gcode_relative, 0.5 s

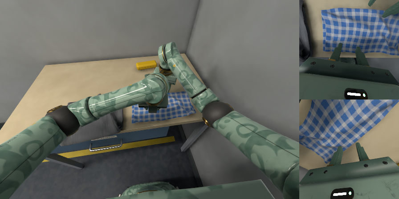R 579 -125 865, 1 1 -100, 44 90 1, 42. L 457 -50 878, 31 -3 -95, -13 -99 -1, 42. Base. Head -6 52. Camera 161 -8 1319, 62 -6 -79, -10 -100 0

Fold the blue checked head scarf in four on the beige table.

T1 G91 G1 X1.4 Y4.8 Z-11.6 A-0.4 B0.6 C18.4 S42.1
T2 G91 G1 X5.8 Y-49.4 Z-29.0 A-0.4 B1.0 C-0.6 S42.1
